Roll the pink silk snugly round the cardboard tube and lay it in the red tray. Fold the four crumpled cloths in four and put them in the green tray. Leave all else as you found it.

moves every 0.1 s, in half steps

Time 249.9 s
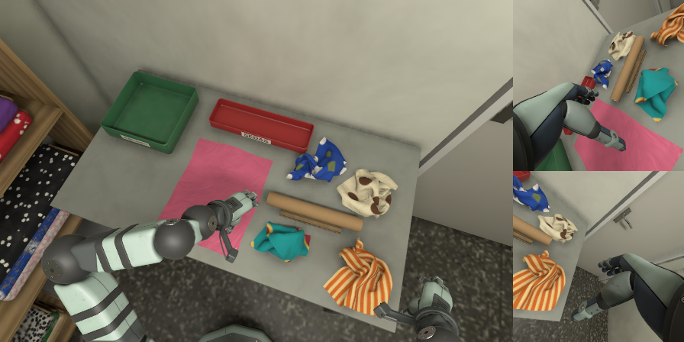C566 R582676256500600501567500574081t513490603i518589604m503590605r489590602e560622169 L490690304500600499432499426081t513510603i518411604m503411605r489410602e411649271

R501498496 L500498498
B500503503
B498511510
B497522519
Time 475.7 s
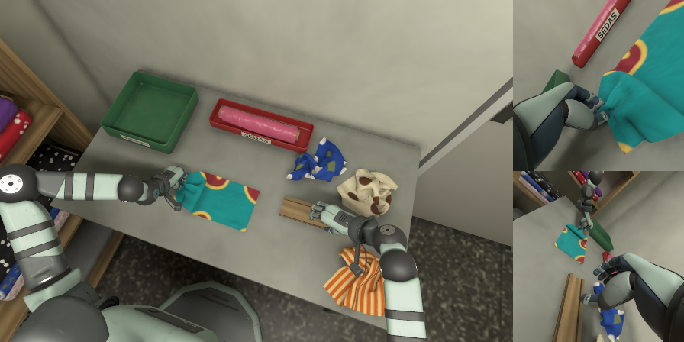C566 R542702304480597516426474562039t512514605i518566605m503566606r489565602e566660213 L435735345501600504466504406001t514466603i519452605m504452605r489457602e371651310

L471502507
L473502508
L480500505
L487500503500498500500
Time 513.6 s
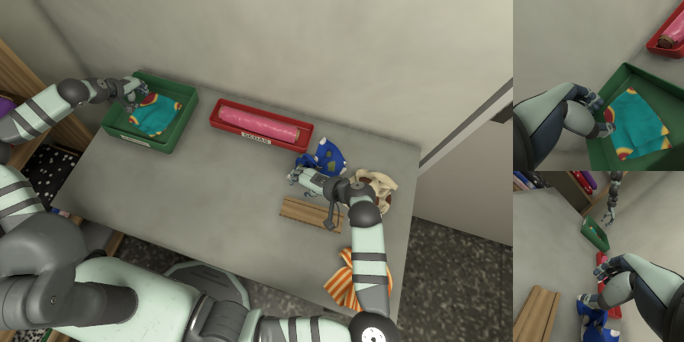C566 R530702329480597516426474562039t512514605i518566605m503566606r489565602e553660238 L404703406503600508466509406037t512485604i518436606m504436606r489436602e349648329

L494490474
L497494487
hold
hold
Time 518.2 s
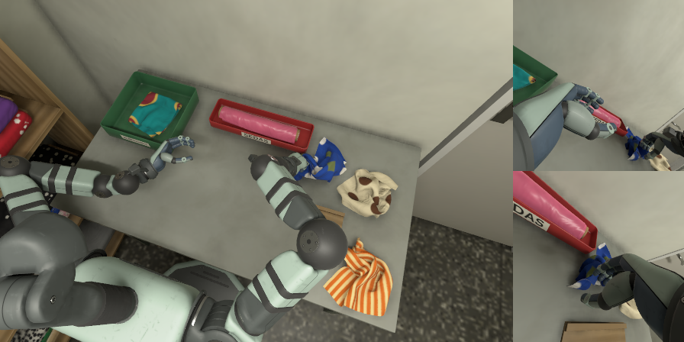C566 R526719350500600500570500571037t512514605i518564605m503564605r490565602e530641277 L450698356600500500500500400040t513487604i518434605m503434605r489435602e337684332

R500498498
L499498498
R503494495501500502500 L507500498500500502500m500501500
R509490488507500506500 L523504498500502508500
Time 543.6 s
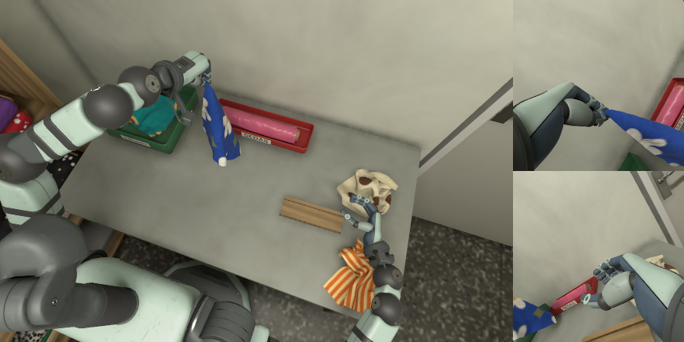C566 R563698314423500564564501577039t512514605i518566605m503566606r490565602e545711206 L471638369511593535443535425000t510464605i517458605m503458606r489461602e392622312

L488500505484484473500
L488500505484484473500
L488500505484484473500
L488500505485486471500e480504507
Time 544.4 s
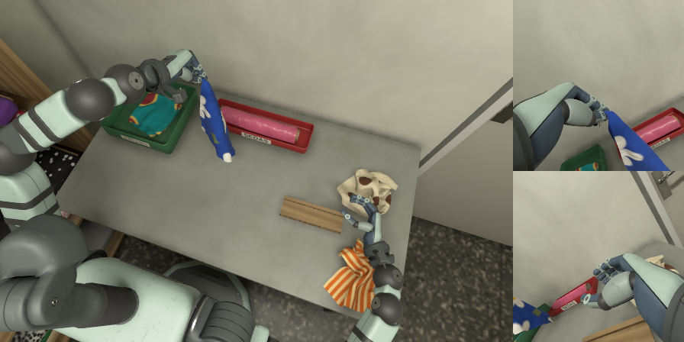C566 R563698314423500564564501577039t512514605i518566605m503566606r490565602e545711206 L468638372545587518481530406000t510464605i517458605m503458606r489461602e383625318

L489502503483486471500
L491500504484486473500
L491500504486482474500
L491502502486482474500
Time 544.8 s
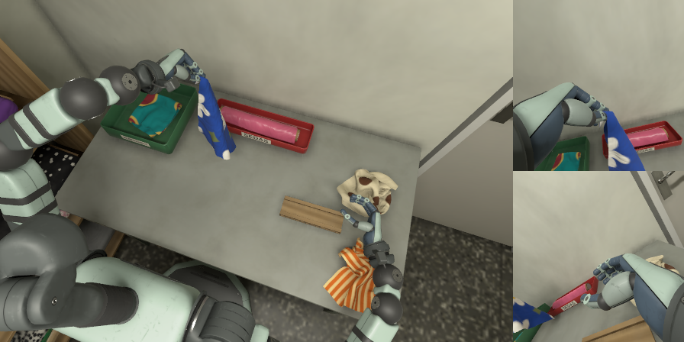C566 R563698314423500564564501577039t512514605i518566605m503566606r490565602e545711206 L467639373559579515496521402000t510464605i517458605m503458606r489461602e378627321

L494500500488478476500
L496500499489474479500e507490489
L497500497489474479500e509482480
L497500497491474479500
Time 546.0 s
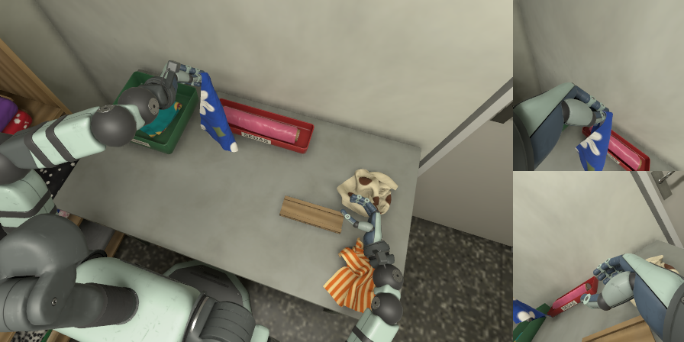C566 R563698314423500564564501577039t512514605i518566605m503566606r490565602e545711206 L467639374575551543557484419000t510464605i517458605m503459606r489461602e388620310

L499500498487470484500e544492472
L499500498487470484500e549494469
L500500500487470486500
L500498500489470487500e554500473
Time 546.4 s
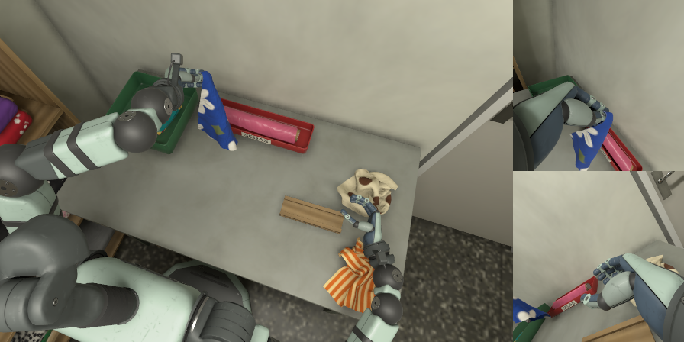C566 R563698314423500564564501577039t512514605i518566605m503566606r490565602e545711206 L467639375569547555571469436000t510464605i517458605m503459606r489461602e398618303

L500500500489472487500e551500470
L499498498490476489500
L497498497494482492500e537508483
L498500500495488495500
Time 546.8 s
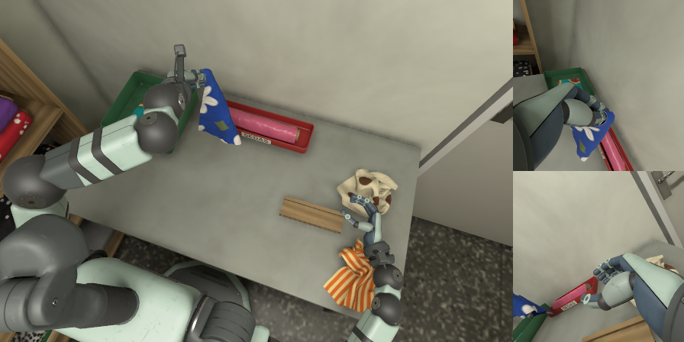C566 R563698314423500564564501577039t512514605i518566605m503566606r490565602e545711206 L467639375562546564578459453000t510464605i517458605m503458606r489461602e407619298

hold
hold
hold
hold
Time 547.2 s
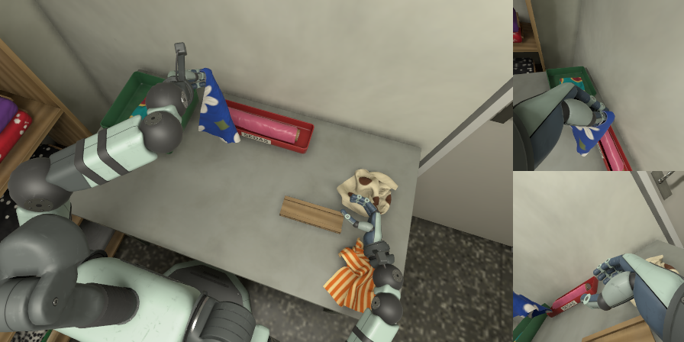C566 R563698314423500564564501577039t512514605i518566605m503566606r490565602e545711206 L467639375561546564579458455000t510464605i517458605m503458606r489461602e409619298

hold
L494500499
hold
hold
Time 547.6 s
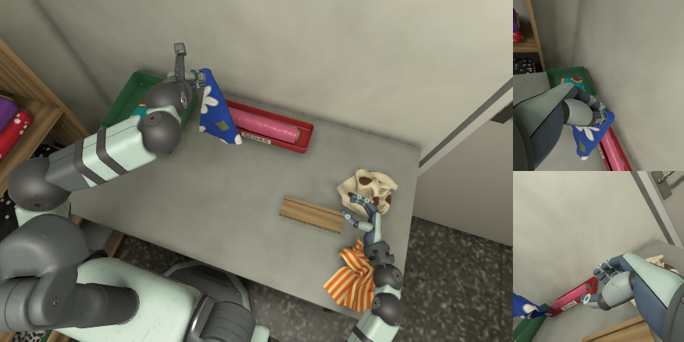C566 R563698314423500564564501577039t512514605i518566605m503566606r490565602e545711206 L467639375561546564579458455000t510464605i517458605m503458606r489461602e408619298

hold
hold
hold
hold
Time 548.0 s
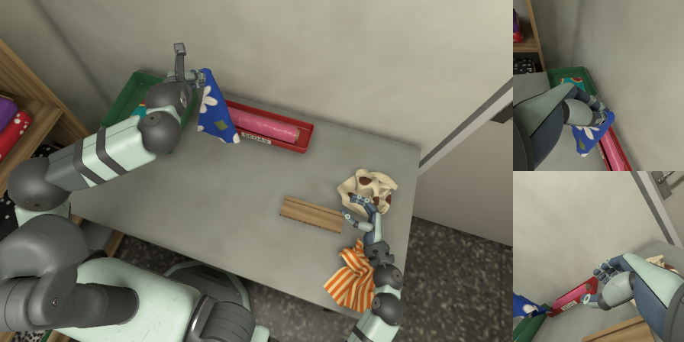C566 R563698314423500564564501577039t512514605i518566605m503566606r490565602e545711206 L467639375561546564579458455000t510464605i517458605m503458606r489461602e408619298

hold
hold
hold
hold
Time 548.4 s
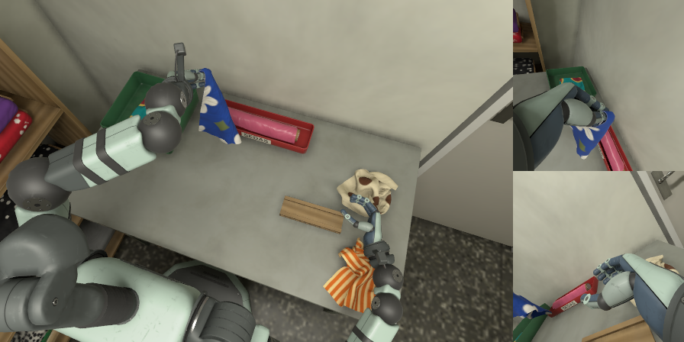C566 R563698314423500564564501577039t512514605i518566605m503566606r490565602e545711206 L467639375561546564579458455000t510464605i517458605m503458606r489461602e408619298

hold
hold
hold
hold
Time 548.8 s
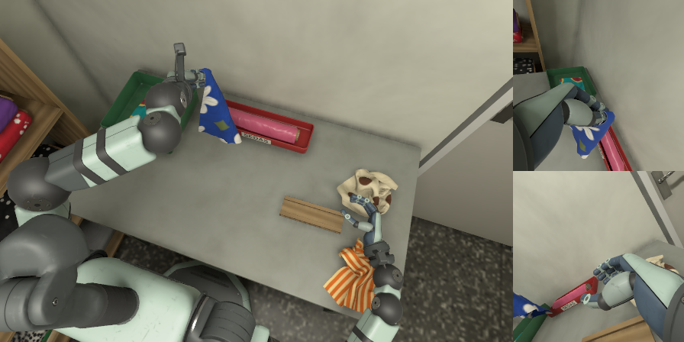C566 R563698314423500564564501577039t512514605i518566605m503566606r490565602e545711206 L467639375561546564579458455000t510464605i517458605m503458606r489461602e408619298

hold
hold
hold
hold
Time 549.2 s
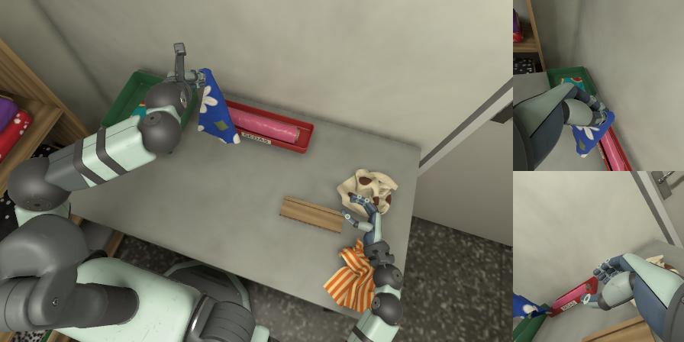C566 R563698314423500564564501577039t512514605i518566605m503566606r490565602e545711206 L467639375561546564579458455000t510464605i517458605m503458606r489461602e408619298

hold
hold
hold
hold
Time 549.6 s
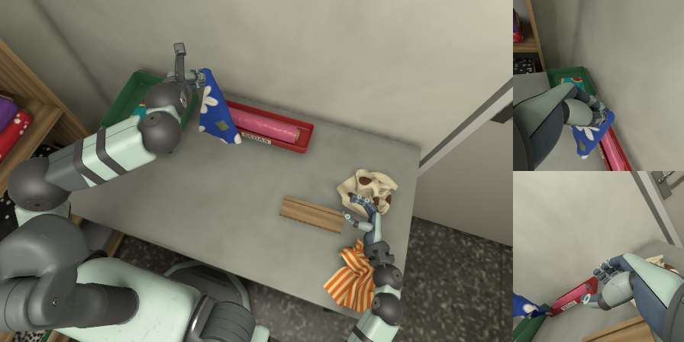C566 R563698314423500564564501577039t512514605i518566605m503566606r490565602e545711206 L467639375561546564579458455000t510464605i517458605m503458606r489461602e408619298

hold
hold
hold
hold
hold
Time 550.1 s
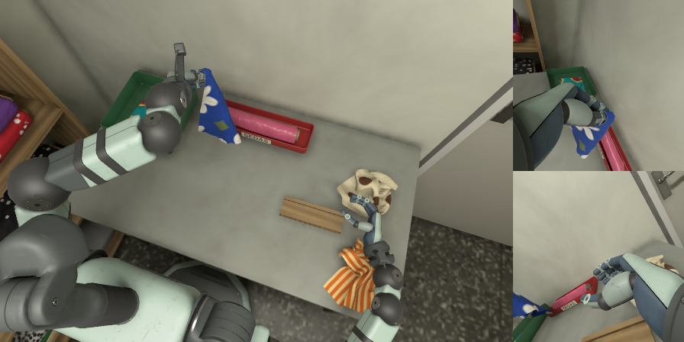C566 R563698314423500564564501577039t512514605i518566605m503566606r490565602e545711206 L467639375561546564579458455000t510464605i517458605m503458606r489461602e408619298

hold
hold
hold
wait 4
R487496501498498493500
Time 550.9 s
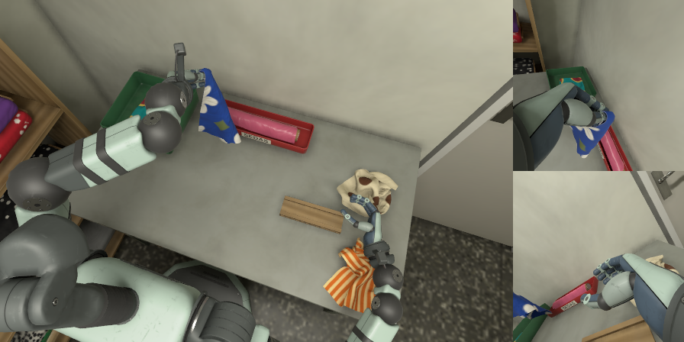C566 R563698314423500564564501577039t512514605i518566605m503566606r490565602e545711206 L467639375561546564579458455000t510464605i517458605m503458606r489461602e408619298

R474492506493496486500
R461488508488492481500
R452484510484490473500i500499500m500499500
R448484511483488471500
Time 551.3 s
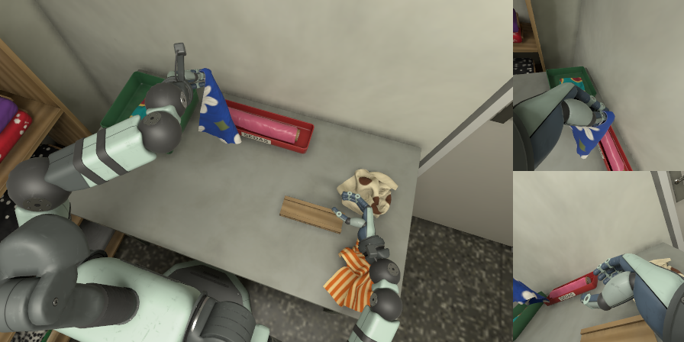C566 R557697316421514560561499580039t512514605i518566605m503566606r490565602e547706206 L467639375561546564579458455000t510464605i517458605m503458606r489461602e408619298

R448486511485488471500
R448486511485488471500
R448484511483488471500t500501500
R447484513483488471500
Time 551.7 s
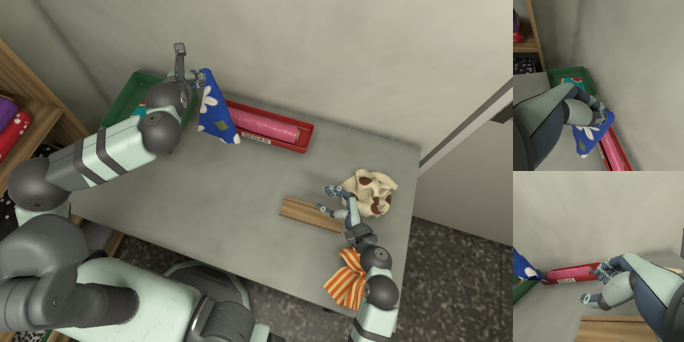C566 R546695318422538550553496585038t512514605i518565605m503565606r490565602e551697210 L467639375561546564579458455000t510464605i517458605m503458606r489461602e408619298

R447486513485488471500r500499500
R447486513485488471500
R448486511485488471500i500499500m500499500
R448484511485488471500
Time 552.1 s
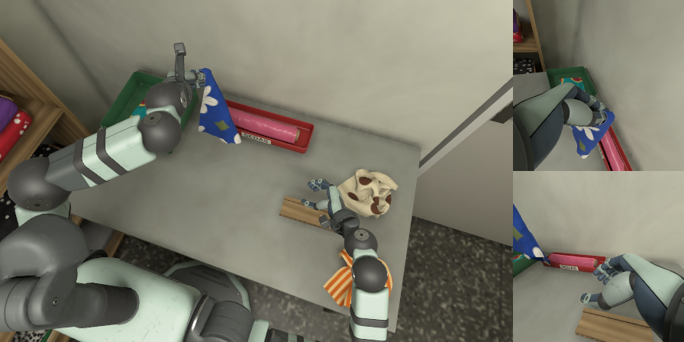C566 R533692322431563535543497590038t512514605i518565605m503564606r490565602e554685217 L467639375561546564579458455000t510464605i517458605m503458606r489461602e408619298

R445484513485490471500
R443486514483490469500
R443488514485488469500t500501500m500499500
R442490516491484471500
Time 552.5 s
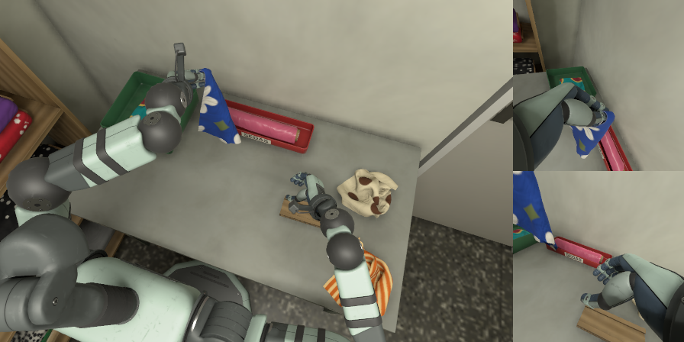C566 R522690325445581521534499594037t512514605i518564605m503564605r490565602e555669227 L467639375561546564579458455000t510464605i517458605m503458606r489461602e408619298

R442492518497480472500r500499500
R439492520499480473500i500499500
R437492519499480473500
R437492521499480473500t500501500
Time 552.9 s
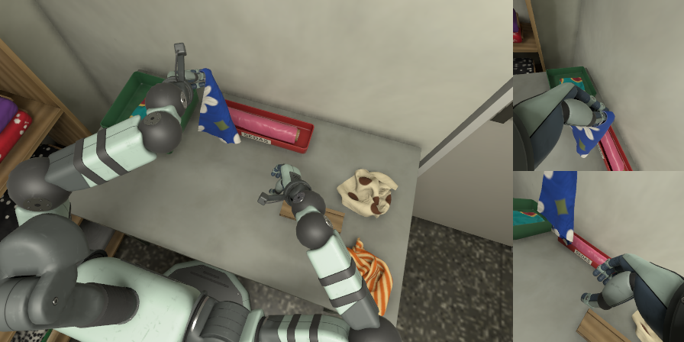C566 R509689329461591512519495598035t512515605i518563605m503563605r490564602e552656238 L467639375561546564579458455000t510464605i517458605m503458606r489461602e408619298

R437494521499478471500
R437494519499478471500
R437494519501480473500t500501500m500499500r500499500
R437494521501480473500i500499500
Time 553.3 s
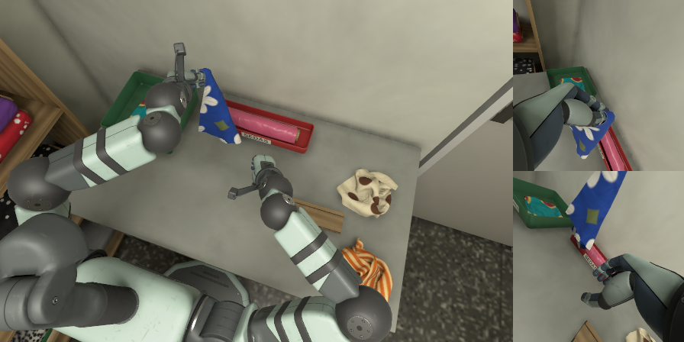C566 R496689333481598506502494600034t513516605i518563605m503563605r490564602e543643249 L467639375561546564579458455000t510464605i517458605m503458606r489461602e409619298

R437494521499480471500
R437494519499480471500
R435494519499480473500t500501500
R435496520499478473500
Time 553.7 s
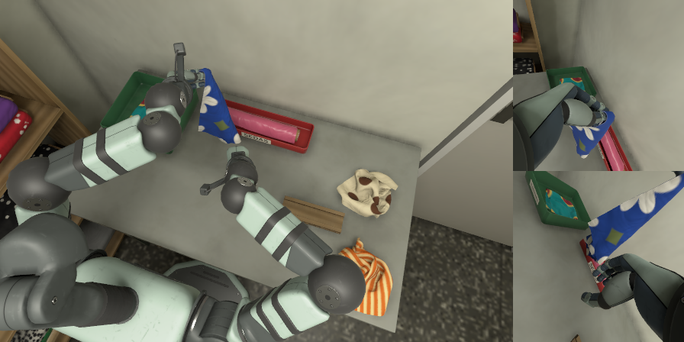C566 R483688338502600504485496599033t513516605i518562605m503562605r490563602e530632261 L467639375561546564579458455000t510464605i517458605m503458606r489461602e409619298

R436496523501480473500m500499500r500499500
R435496527503486474500i500499500e423474550
R434496531505492474500
R433498535506496475500
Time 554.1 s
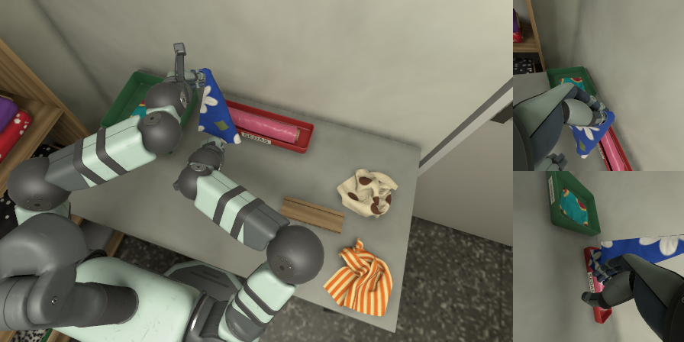C566 R470687344522597506474500596032t513517605i518561605m503561605r490562602e512625271 L467639375561546564579458455000t510464605i517458605m503458606r489461602e409619298

R432498538506500477500t500501500
R434498539506500477500
R439498536508500477500 L499498498
R462498521505500487500e450516535
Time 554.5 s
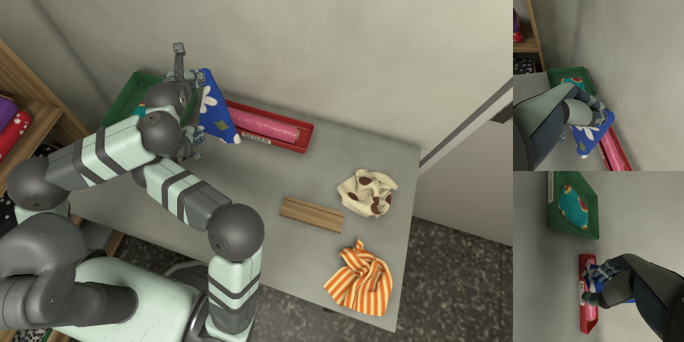C566 R457687352537592510473500596031t513518605i518561605m503561605r490562602e489623279 L467639375561546564579458455000t510464605i517458605m503458606r489461602e409619298

Re505526536
R502500499e522528535
R500500502500500498500r499499500e510526532
R479500519503500488500e463516524
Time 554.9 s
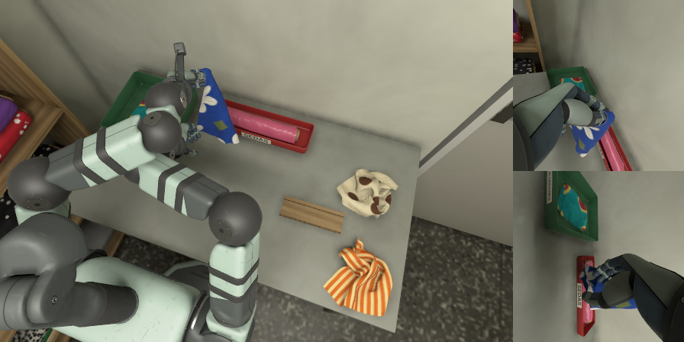C566 R454687355540591511474500596031t513518605i518561605m503561605r490562602e490628286 L467639375561546564579458455000t510464605i517458605m503458606r489461602e409619298

R460498537504500483500r500499500
R463498548505500487500
R479500548
R496502540
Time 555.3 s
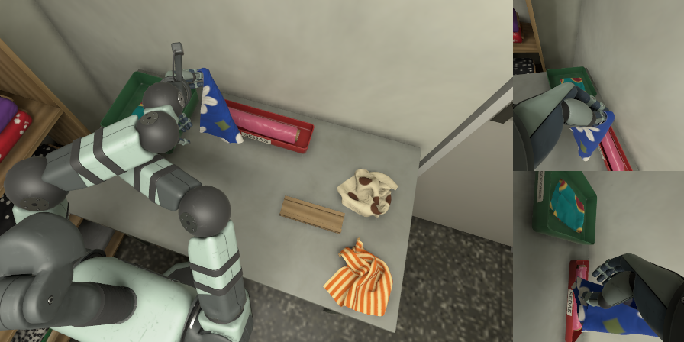C566 R447687365548586513474500596031t513518605i518561605m503561605r490561602e477632290 L466639375561546564579458455000t510464605i517458605m503458606r489461602e409619298

R503500528e491520518
R503498513
hold
hold
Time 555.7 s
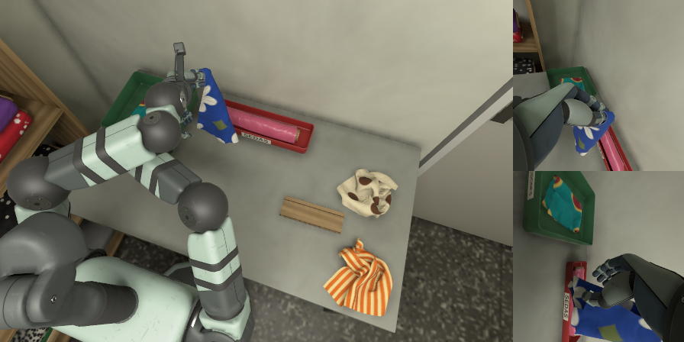C566 R448687369548587513474500596031t513518605i518561605m503561605r490561602e475634292 L467639375561546564579458455000t510464605i517458605m503458606r489461602e409619298

hold
hold
hold
R501500496
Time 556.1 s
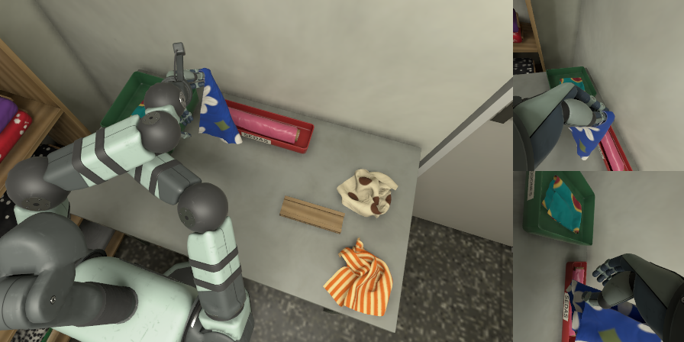C566 R448687369548587514474500596031t513518605i518561605m503561605r490561602e475634292 L467639375561546564579458455000t510464605i517458605m503458606r489461602e409619298

R503502497
hold
hold
hold
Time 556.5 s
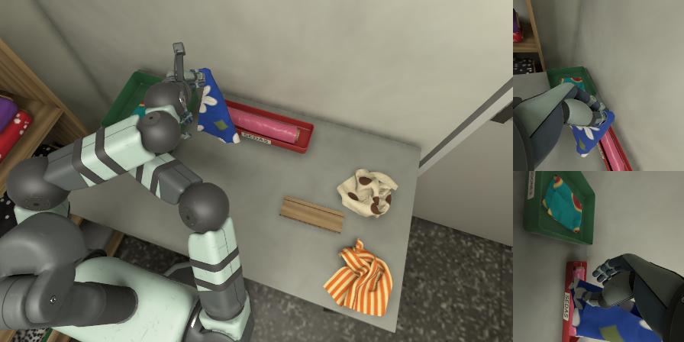C566 R448688369548587514474500596031t513518605i518561605m503561605r490561602e476634292 L467639375561546564579458455000t510464605i517458605m503458606r489461602e409619298

hold
hold
hold
hold
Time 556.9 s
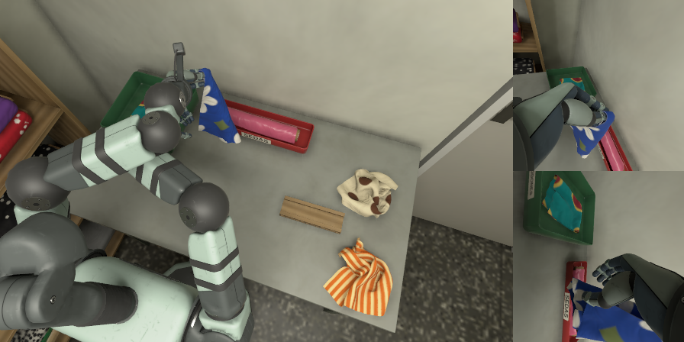C566 R448688369548587513474500596031t513518605i518561605m503561605r490561602e476634292 L467639375561546564579458455000t510464605i517458605m503458606r489461602e409619298

hold
hold
hold
hold
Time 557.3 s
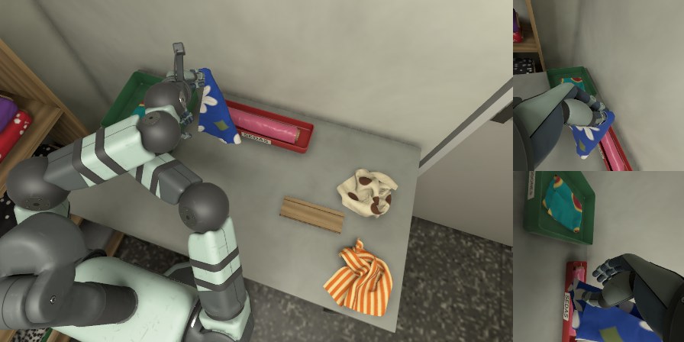C566 R448688369548587513474500596031t513518605i518561605m503561605r490561602e476634292 L467639375561546564579458455000t510464605i517458605m503458606r489461602e409619298

hold
hold
hold
hold
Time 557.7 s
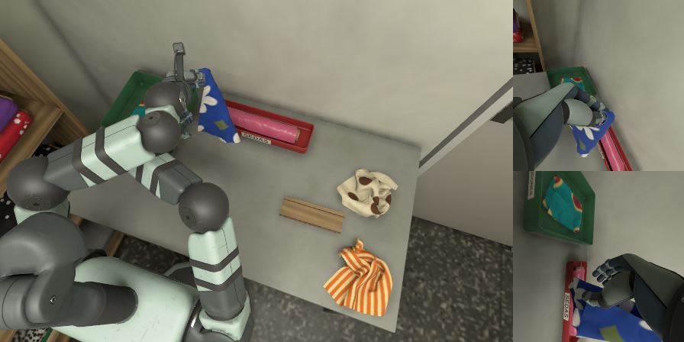C566 R448688369548587513474500596031t513518605i518561605m503561605r490561602e476634292 L467639375561546564579458455000t510464605i517458605m503458606r489461602e409619298

hold
hold
hold
hold
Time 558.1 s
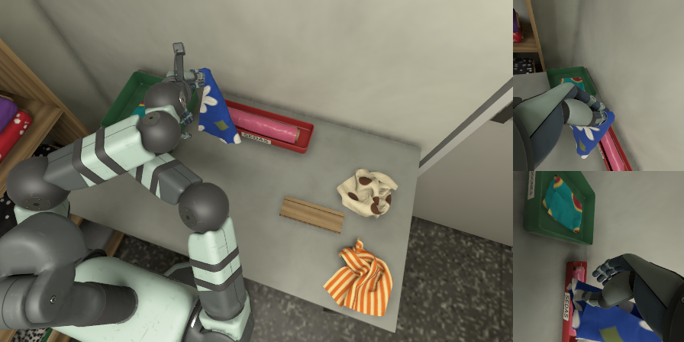C566 R448688369548587513474500596031t513518605i518561605m503561605r490561602e476634292 L467639375561546564579458455000t510464605i517458605m503458606r489461602e409619298

hold
hold
hold
hold
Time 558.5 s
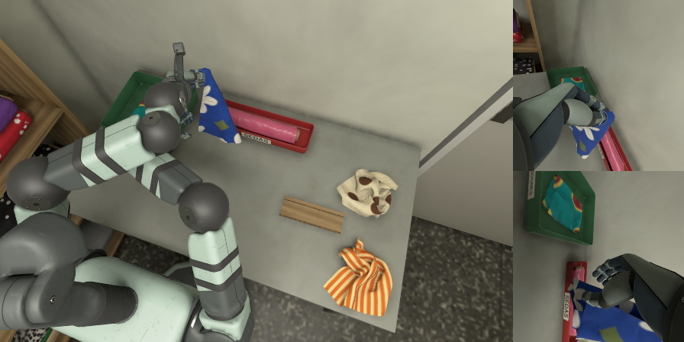C566 R448688369548587513474500596031t513518605i518561605m503561605r490561602e476634292 L467639375561546564579458455000t510464605i517458605m503458606r489461602e409619298

hold
hold
hold
hold
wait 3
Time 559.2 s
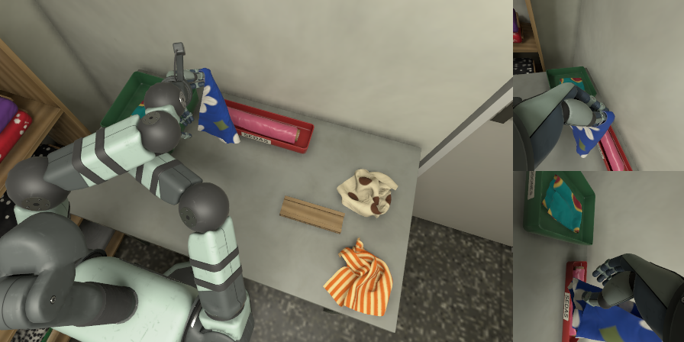C566 R448688369548587513474500596031t513518605i518561605m503561605r490561602e476634292 L467639375561546564579458455000t510464605i517458605m503458606r489461602e409619298

hold
R507498498
R517498496i500499500
R530500497
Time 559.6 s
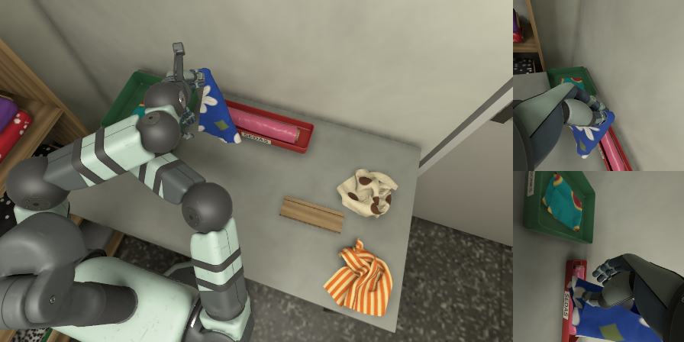C566 R451688369548587514474500596031t513518605i518561605m503561605r490561602e477634292 L467639375561546564579458455000t510464605i517458605m503458606r489461602e409619298

R538500497498500500500t500502500i500498500m500498500r500499500
R540500496t500504500m500499500
R539500493t500509498i500496499m500497499r500498500
R530500495t500501500i500499500m500499500r500499500
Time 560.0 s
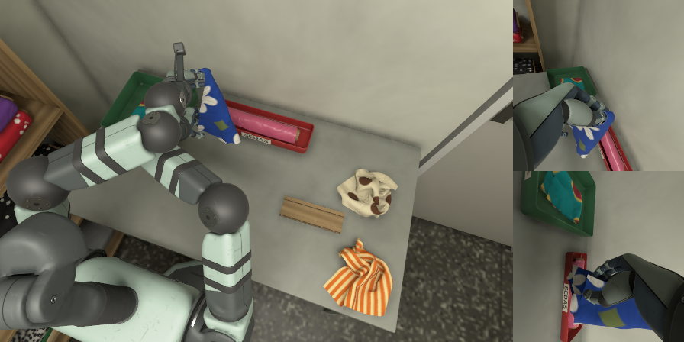C566 R459688368548587513474500596022t513523604i518558605m503559605r490559602e485632291 L467639375561546564579458455000t510464605i517458605m503458606r489461602e409619298

R517498496
R507498498
hold
Rt500499500
hold
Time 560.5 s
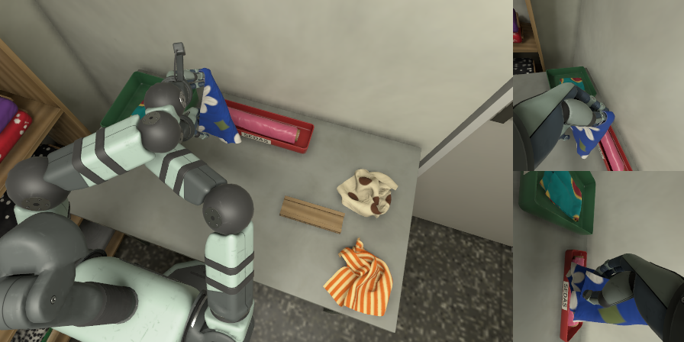C566 R461688368548587513474501596025t513521605i518558605m503559605r490559602e487632291 L467639375561546564579458455000t510464605i517458605m503458606r489461602e409619298

hold
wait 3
Rt500502500i500498500m500498500r500498500
Ri500499500m500499500r500497500
Rt500508498i500496499m500498499
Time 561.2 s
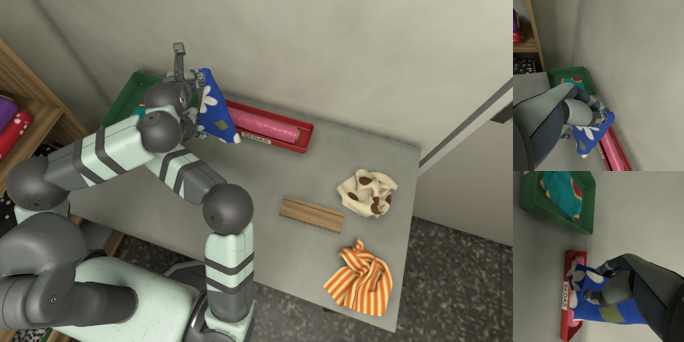C566 R461688368548587513474501596023t513522604i518557605m503558605r490557602e487632291 L467639375561546564579458455000t510464605i517458605m503458606r489461602e409619298

Rt500501500i500499500m500499500
Rt500504499i500497500m500498500r500496500
Rt500498501i500501501m500499501r500499500
Rt500502500i500497500m500496500r500497500
Rm500499500
Rt501509497i500493498m500497498
